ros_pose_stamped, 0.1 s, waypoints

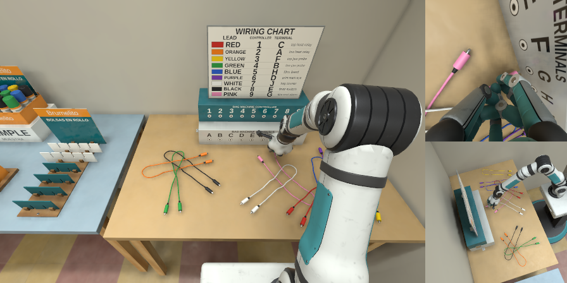R 643 -105 869, 35 -4 -93, 18 -98 11, 15, tips 0 24 109, 14 -4 148, 9 11 148, 4 -8 127, 22 9 81. Base. Head 0 45. Camera 24 186 1557, 71 0 -71, 0 -100 0
pose: {position: {x: 0.6426, y: -0.1052, z: 0.8694}, orientation: {x: 0.978, y: 0.100, z: 0.177, w: 0.040}}
gripper: {position: 0.0154}
thumb: {thumb_x: 0.0000, thumb_y: 0.0237, thumb_z: 0.1085}
index: {index_x: 0.0137, index_y: -0.0042, index_z: 0.1479}
middle: {middle_x: 0.0095, middle_y: 0.0111, middle_z: 0.1480}
ring: {ring_x: 0.0043, ring_y: -0.0076, ring_z: 0.1271}
little: {little_x: 0.0222, little_y: 0.0094, little_z: 0.0815}
base: {forward: 0.0000, left: 0.0000, turn_left: 0.000}
head: {pan: 0.001, tilt: 0.785}

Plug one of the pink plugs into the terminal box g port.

pose: {position: {x: 0.6428, y: -0.1054, z: 0.8820}, orientation: {x: 0.978, y: 0.102, z: 0.180, w: 0.040}}
gripper: {position: 0.0211}
thumb: {thumb_x: 0.0000, thumb_y: 0.0275, thumb_z: 0.1006}
index: {index_x: 0.0079, index_y: -0.0031, index_z: 0.1449}
middle: {middle_x: 0.0028, middle_y: 0.0080, middle_z: 0.1441}
ring: {ring_x: 0.0098, ring_y: -0.0135, ring_z: 0.1156}
little: {little_x: 0.0200, little_y: 0.0069, little_z: 0.0934}
base: {forward: 0.0002, left: 0.0001, turn_left: 0.000}
head: {pan: -0.007, tilt: 0.791}
